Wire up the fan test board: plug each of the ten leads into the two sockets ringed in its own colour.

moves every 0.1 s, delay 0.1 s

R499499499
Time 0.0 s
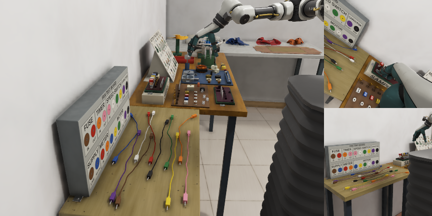C525 R549569542500600500402500519096t515488623i521606624m504606625r487607622l472604602e653522549

B500501504
B500505514
B500510528
R498498496 B499515541
B499519553
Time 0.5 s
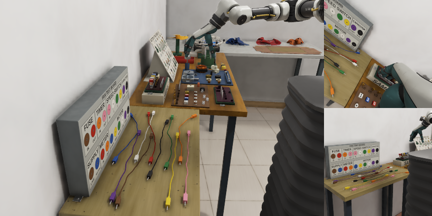C525 R541569532500600500401500512096t515488623i521606624m504606625r487607622l472604602e644522547

B499522563
B499525572
B498527577
B498528580
B498527578
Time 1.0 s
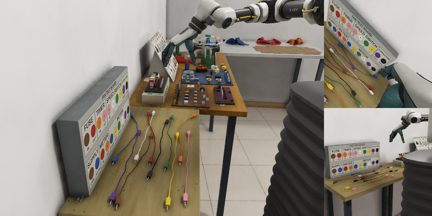C525 R515569490500600500401500487096t515488623i521606624m504606625r487607622l472604602e611522531

B498526574
B498524569
B498521561
B499517549
B499513536
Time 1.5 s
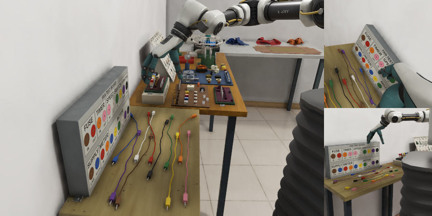C525 R502569448500600500407500464096t515488623i521606624m504606625r487607622l472604602e586522510

B500508523
B500503510
hold
hold
hold
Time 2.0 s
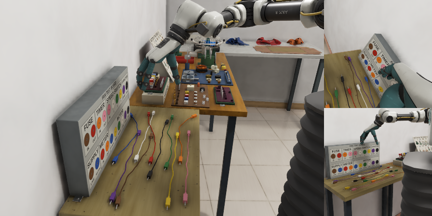C525 R500569441500600500408500460096t515488623i521606624m504606625r487607622l472604602e582522506

hold
hold
hold
hold
hold
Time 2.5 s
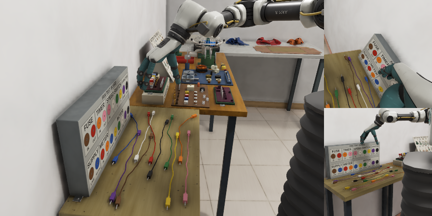C525 R500569441500600500408500460096t515488623i521606624m504606625r487607622l472604602e582522506

hold
Ri499500500m500491500r500498500
Ri497500500m500470494r500475500l501490505
Ri495500500m501448474r501445484l504460505
Rm502451454r502442458l507439483
Ri497500500m502473459r502465448l506451456
Rr501489468l503479457
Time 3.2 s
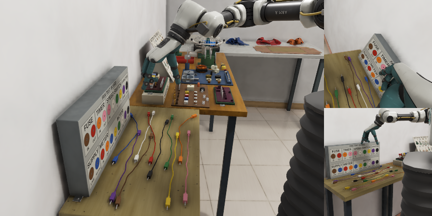C525 R500569441500600500408500460072t515488623i516604624m505547588r489543591l477548596e582522506

Rm500499493
Rr501500498l500501492
Rr501500498l500501497
Rr500500498l500500498e501511499
Rr500501497e502520498
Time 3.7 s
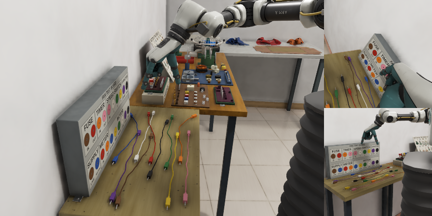C525 R500569441500600500408500460072t515488623i515605624m506544575r490540569l479539560e582523506

Re501525496
R499500499t500509501i500486501
R499504501t500512501i500484501e499490502
R498506502t500514501i500486501e499472504
Rt500512500i500487500e498474505
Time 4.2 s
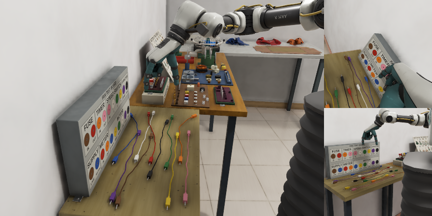C525 R500570441500600500408500460054t515498624i515590625m506544575r490541567l478539560e582524506

Rt500513500i500487500
Rt500512500i500489500
Rt500511500i500488500
Rt500510500i500489500
Rt500509500i500494500
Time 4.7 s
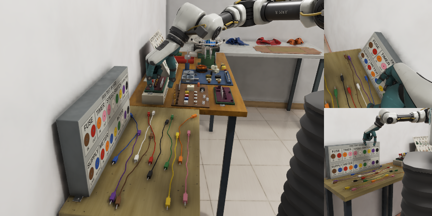C525 R500571442500600500408500460026t515517624i515572626m506544575r490541566l478539560e582522506

Rt500510500i500496500
Rt500504499i500492498m500500499r500500499l500500499
Rt500502500i500498500l501500500
Rt500506499i500494499
R498499500t500501500i500503500
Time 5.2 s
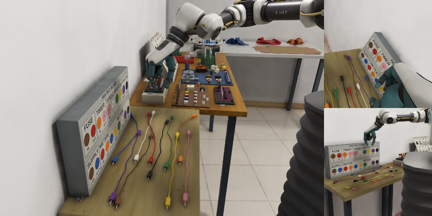C525 R500571442500600500408500460013t515526624i515564625m506544574r490540566l479539559e582522506

R495500503501501502500t500501500i500502500m500500501e501507500
R490501508501502504500e501514499
R485503512501503505500e503521498
R480505518502505506500e504524498
R478509523503506508500e503530497
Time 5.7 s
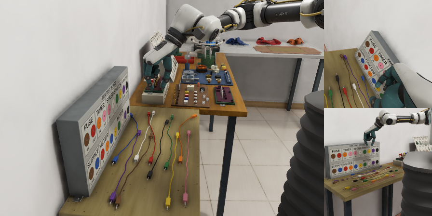C525 R496572446496600501407496463011t515528624i516565625m506544575r490540566l479539560e583528506

R476511527505507509500e505535494
R476514531506508509500e507537491
R478522535507509508500
R481527537508510507500
R485533539510511506500
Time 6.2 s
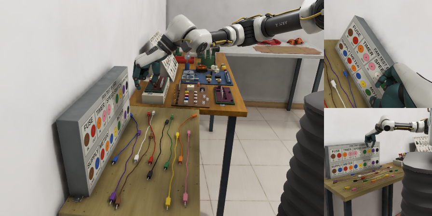C525 R484579461484598511404487474011t515528624i516565625m506544575r490541566l479539560e586545501

R490539538511512504500
R495544535513511502500
R501549530514511499500
R506549524515510497500
R509540516516510497500
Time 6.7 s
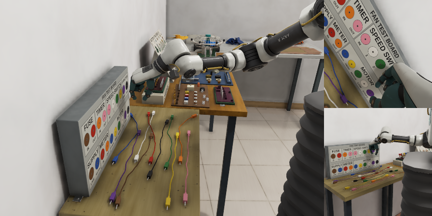C525 R481600479485594532401488489011t515528624i516565625m506544575r490541566l479539560e589567488

R509527509517510498500
R509516502517510499500
R509513497517509498500
R510510493516508497500
R511508489515508496500
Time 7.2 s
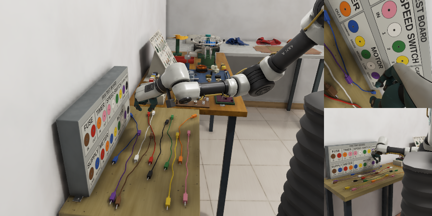C525 R486611482495582556400493502011t515528624i516565625m506544575r490540566l479539560e590581470

R511506486513507496500
R510504484512506496500
R509502484511505497500
R509500485509504497500
R507499487507503498500
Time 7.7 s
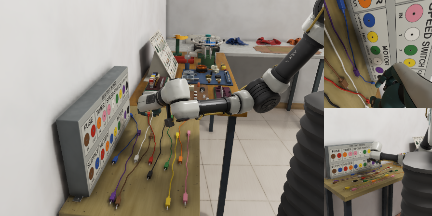C525 R491614476507570572401498511011t515528624i516565625m506544575r490540566l479539560e589587455

R506498489505502498500
R504498492504501499500
hold
hold
hold
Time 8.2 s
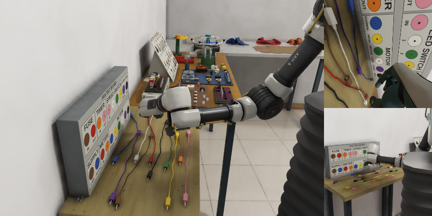C525 R492613473510564576401500513011t515528624i516565625m506544575r490540566l479539560e589588450

hold
R501498499
R502497499
hold
R502497499
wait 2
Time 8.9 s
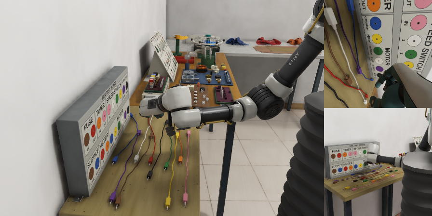C525 R493613473510564576401500513011t515528624i516565625m506544575r490540566l479539560e589589450

hold
R496497499
R489496499
R478498499
R471503500501501499500
R470510500
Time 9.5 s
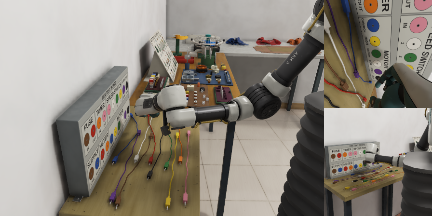C525 R486613473511564576401500514011t515528624i516565625m506544575r490540566l479539560e582586447

R475516501
R485521502
R493521502
R499514501
hold
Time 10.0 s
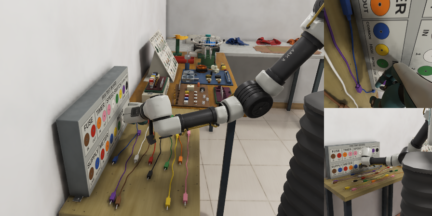C525 R478622474512564576401501514011t515528624i516565625m506544575r490540566l479539560e575583442

R501499500
hold
hold
R502507504
R503516507499499500500
R503521507
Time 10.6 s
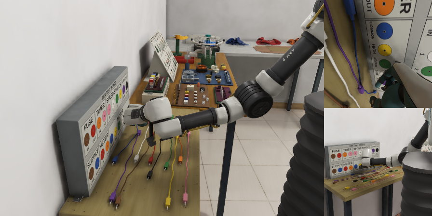C525 R478624475511564576401501514011t515528624i516565625m506544575r490540566l479539560e576583443

R502518503
R501514500
R501510499
R501505499
hold
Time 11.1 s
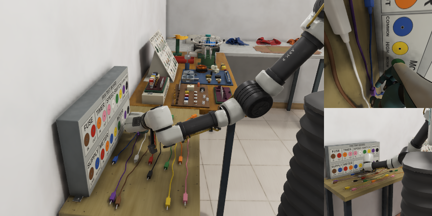C525 R479633476511564576401501513011t515528624i516565625m506544575r490540566l479539560e575583442

hold
Ri499501500
hold
Rt500504500i500497500
R501497500
Rt500504500i500496500
R501498500t500504500i500496500
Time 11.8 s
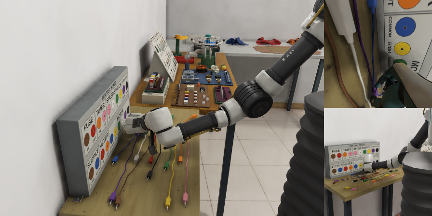C525 R479633476511565576401501513007t515531624i515563625m506544575r490540566l479539560e575583442

R502499500i500496500
Rt500504500i501496500
Rt500504500i501496500
Rt500499500i501495500
Rt500503499i500495499m500500499
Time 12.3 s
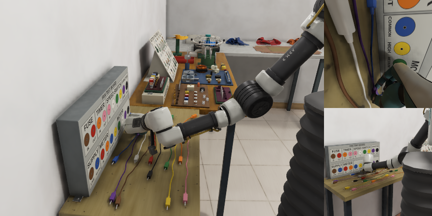C525 R479633476510564576401500513002t515535625i516560626m506544575r490540566l479539560e575583442

Rt501509498i501491497m500500498r500500498l500501498
Rt501514496i502487495m500500497r500500497l500500497
R501497500m500500497
R501491500501497500500m500500497r500500497l501500497
R501483500501494499500t502510497i502489497m500500497r500500497
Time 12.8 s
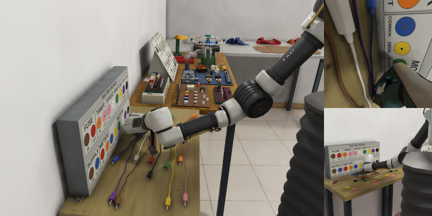C525 R479633476511564576401501513000t514536624i516558626m506544571r490540563l479539557e576583442

R503476500502488498500t501507498i501493498m500500497l500501498
R504472500503484497500t501506498i501494498m500500497r499500497l500501498
R506476501504480496500m500500497r499501498
R506482502504479496500l500501499
R507489506503479495500r500501500
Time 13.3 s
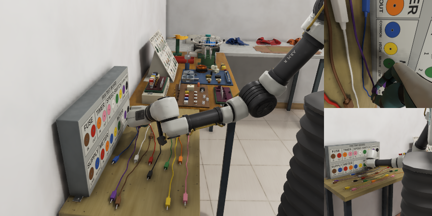C525 R479623477495561579401505490001t515535624i516558626m506544567r490541559l479540553e585586452

R507492508503479496500
R507493510503479496500
R507495511503479496500
R507496511503479495500
R507497511503479495500
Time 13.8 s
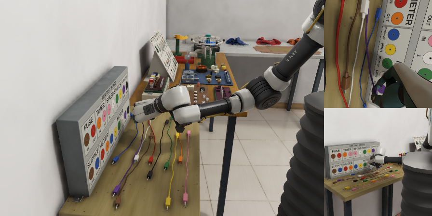C525 R481620481473558577410513458001t515535624i516558626m506544566r490541559l479541553e594584469

R506498510503479495500
R506499510504479495500
R505500509504479495500
R504500509504479495500
R503500509503480495500
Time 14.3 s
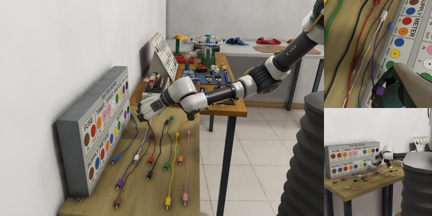C525 R483620485452557567431523431001t515535624i516558626m506544566r490541559l479541553e599575485

R502500510503479495500
R502499510503479496500m500500501l500500501
R501498510503479496500i501493498
R501497509503479496500i501494498
R498495508502480495500
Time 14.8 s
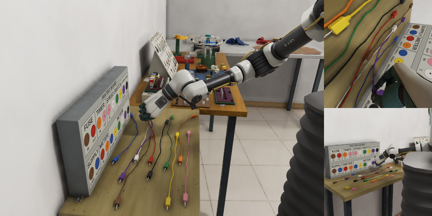C525 R483621489436558551460531414001t515535624i516558626m506544567r490541559l478541554e598562497

R493495507502482496500t501507498i501492497m500500499
R487495504501485497500t501508498i501491497r500501499l501500499
R484497500500488498500t501507498i501493498m500500498
R484498495499490498500t501506499i501494499m500500499
R490499494
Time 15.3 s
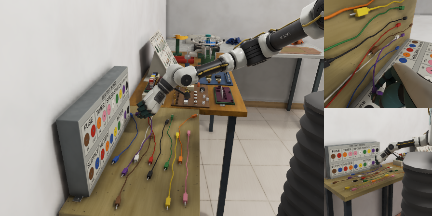C525 R478620492428560535484535408001t515535624i516558626m506544566r490542559l479541553e590558497

Ri501494498m500500501r500500501
Rl500499501
R501498499
hold
hold
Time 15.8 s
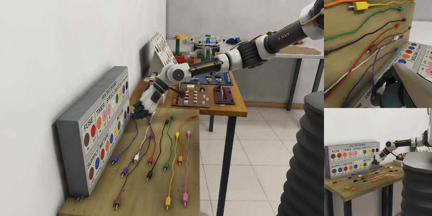C525 R476620491428561532488534407001t515535625i516558626m506544566r490542559l479540554e589559495

R497498499500499502500
R493498499500499503500
R492498499
R494498500
R495498500
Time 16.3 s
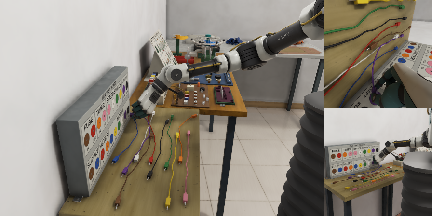C525 R473620491426559531488534407001t515535625i516558626m506544566r490542559l478540554e587560493

R495499500
hold
R499498499501500500500
Rt499508498i501493498
Rt499509497i501492497m500500499r500500499l500501499
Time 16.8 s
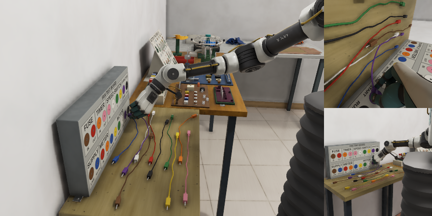C525 R472620491426559532488534407001t515535625i516558626m506544566r490542559l478540554e585561491

Rt499510497i501490497m500500498r500500498l500501498
Rt501517494i503484494l500501499
R500497500500499500500t503526489i505475489
R498497501500498500500t503530487i505471486m500500499l500500499
R496497502500496499500t502522491i504478490m500500498r499501498
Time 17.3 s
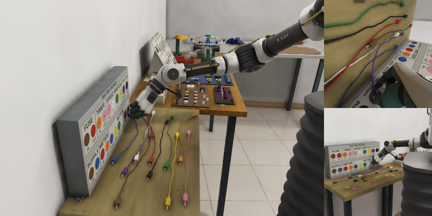C525 R471620491426559531488534407000t515537624i516557626m506544565r490542558l478541553e585561491

R493496503500495498500t502523490i504476489l500501499
R491496503500494498500t503526488i505474487
R492497502500495498500t504529487i506471486
R494497501t503528487m500501500
hold
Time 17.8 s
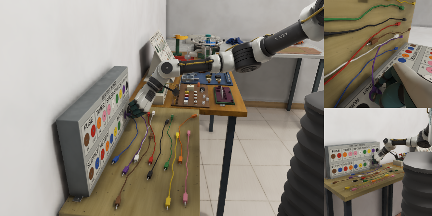C525 R470620492426562525497534406000t515537624i516558626m506545563r489543556l478542551e580560489

hold
R493497502500498500500
R491497502500496500500
R491497502
hold
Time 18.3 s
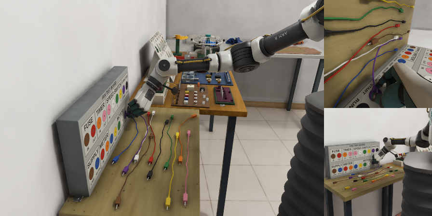C525 R469620492426563522501533406000t516538624i516558626m506545563r489543556l478542551e578560487

hold
R495497501
hold
R497497501
R502497499
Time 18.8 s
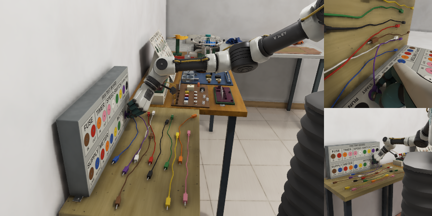C525 R469620492426563521501533406000t516539623i516559626m506545563r489543556l478542551e577560487

R504498498
hold
Rt502524490i505472487l501500499
R503497498t502516494i504480492m500500499
Rt501512496i502485494
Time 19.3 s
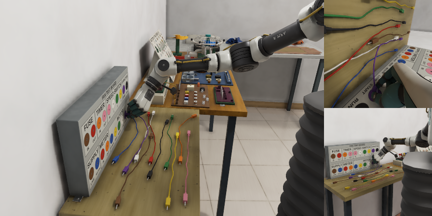C525 R469619492425562522501534406000t515538624i517559626m506545563r489543556l478542551e579560489

Rt501514495i501483493
Rt501512496i501486495
R502498499t501505499i502495499
R501498499t501499500i501501500
R502498499t500497500i501503500
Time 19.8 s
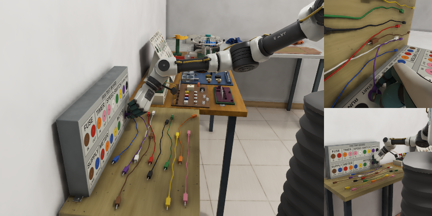C525 R469620492425562522501534406002t516536624i517560626m506545562r489543556l478542550e579560489

R503497499t500495500i501505500
R507492499500502500500t500492500i500507500m500500502r500498504l500498504
R510485499498504499500t500494500i499504499m500498508r500499504l500499503
R513479492495507497500i498501499m500500507r500498507l501498505
R513477484491510495500m500500506l500499503
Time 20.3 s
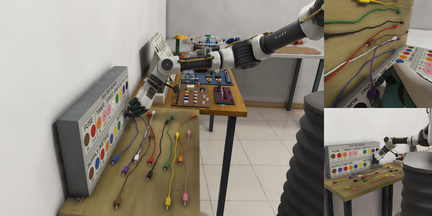C525 R472616491427564524497531405012t515528624i516566625m506544568r490541561l478540554e583556494

R510479479488512494500m500500502r500499505l500500503
R505482479486514494500m500500502r500500502l500500503
R502487480486514493500m500500502r500500502l501500502
R500490481486515493500
R501493482486515493500m500500502l501500501
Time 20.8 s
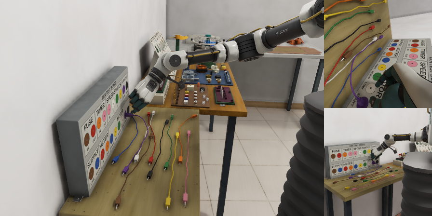C525 R475609482440576523478512403012t515528624i515566625m507544572r490540566l478540558e585553497

R502494481485515493500
R503497481485514493500m500500502l500499501
R503498480485514493500
R503500480485514493500
R503500480486514492500
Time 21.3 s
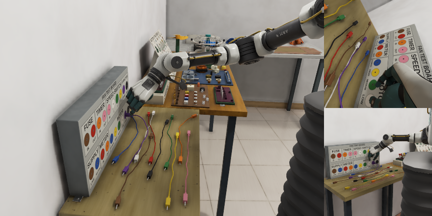C525 R476609473454587516456493410012t515528624i515566625m507544574r490540566l478539560e586556496

R503500480486513492500
R503501480486514493500
R503501481485514493500
R503502482485514493500
R502501482485514493500
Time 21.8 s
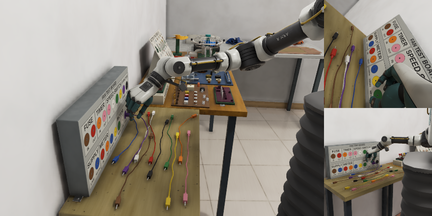C525 R477610464467594503436480426012t515528624i515566625m507544574r490540566l478539560e586561492

R501502482485514493500
R501502482485514493500
R501503482485513492500
R501503482486513492500
R501503483486514493500
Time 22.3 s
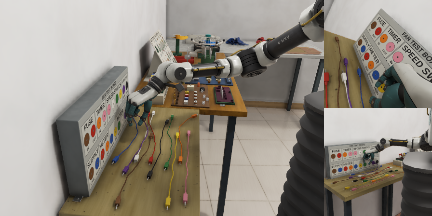C525 R478612455477596486419473448012t515528624i515566625m507544574r490540566l478539560e586566488

R502503483486514493500
R502503483485514493500
R502503483485514493500
R501504483485514493500
R502505483485513492500
